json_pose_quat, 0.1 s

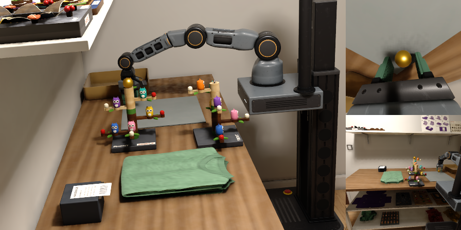R 686 -94 861, 0 0 -100, 57 82 0, 52. Base. Camera 525 2159 1594, -1 -94 -34, -100 4 -8
{"arm": {"position": [0.686, -0.094, 0.861], "rotation": [0.001, -0.296, -0.955, -0.001], "gripper": 0.052}, "base": [0.000, 0.000, 0.000]}

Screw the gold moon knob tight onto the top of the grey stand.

{"arm": {"position": [0.687, -0.094, 0.850], "rotation": [0.000, -0.296, -0.955, -0.001], "gripper": 0.029}}
